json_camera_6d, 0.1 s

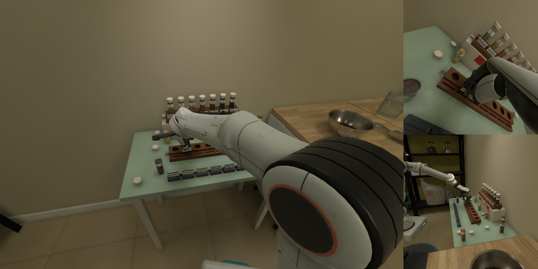R -79 63 786, 9 73 68, -19 -66 73, 0, tips 21 57 177, 34 76 178, 8 77 178, -15 61 79, -31 60 72. Base. Head 7 38. Camera 614, 0 -78 -62
{"arm": {"position": [-0.079, 0.063, 0.786], "rotation": [-0.978, 0.191, -0.080, -0.188, -0.662, 0.726], "gripper": 0.000, "thumb": [0.021, 0.057, 0.177], "index": [0.034, 0.076, 0.178], "middle": [0.008, 0.077, 0.178], "ring": [-0.015, 0.061, 0.079], "little": [-0.031, 0.060, 0.072]}, "base": [0.000, 0.000, 0.000], "head": [0.131, 0.669]}

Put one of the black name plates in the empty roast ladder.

{"arm": {"position": [-0.079, 0.067, 0.790], "rotation": [-0.978, 0.192, -0.080, -0.189, -0.662, 0.725], "gripper": 0.000, "thumb": [0.023, 0.077, 0.170], "index": [0.031, 0.065, 0.173], "middle": [0.008, 0.067, 0.173], "ring": [-0.014, 0.060, 0.080], "little": [-0.030, 0.059, 0.073]}, "base": [0.000, 0.000, 0.000], "head": [0.130, 0.669]}
